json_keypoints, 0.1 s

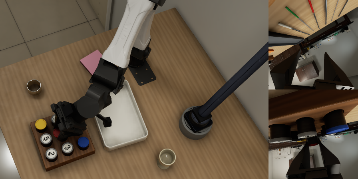R 407 -133 73, 82 -5 -57, 7 100 1, 31. L 354 295 112, 89 -4 -46, 34 73 59, 75. Camera 525 264 1125, -32 -36 -88, -88 46 13
{"right": {"points": [309.1, -126.8, 141.6, 405.7, -158.6, 73.0, 409.2, -107.5, 73.3]}, "left": {"points": [248.1, 299.8, 167.3, 370.6, 329.5, 139.9, 338.1, 260.2, 83.7]}}

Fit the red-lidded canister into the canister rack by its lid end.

{"right": {"points": [308.2, -127.3, 136.3, 405.3, -154.1, 67.8, 408.0, -112.9, 68.1]}}
